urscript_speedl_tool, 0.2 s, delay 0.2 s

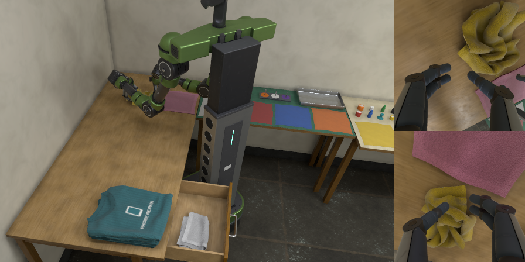R -235 1273 1903, -3 100 7, 36 8 -93, 37, tips 0 -27 145, 12 27 147, -12 26 146. L -390 1249 1796, 13 98 16, 61 -20 76, 30, tips 0 24 145, 12 -24 146, -12 -23 146. Base. Camera 2113, 3 65 76, 100 -5 0

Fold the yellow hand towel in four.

speedl(in_tool([-0.003, 0.001, 0.043, 0.00, 0.00, 0.00]), a=5) # right
rq_move(181) # right
set_thumb([0.000, 0.000, 0.000]) # right
set_index([0.000, 0.000, 0.000]) # right
set_middle([0.000, 0.000, 0.000]) # right
speedl(in_tool([0.019, -0.004, 0.055, -0.23, -0.13, 0.33]), a=5) # left
rq_move(193) # left
set_thumb([0.000, 0.000, 0.000]) # left
set_index([0.000, 0.000, 0.000]) # left
set_middle([0.000, 0.000, 0.000]) # left
set_base([0.000, 0.000, 0.00])
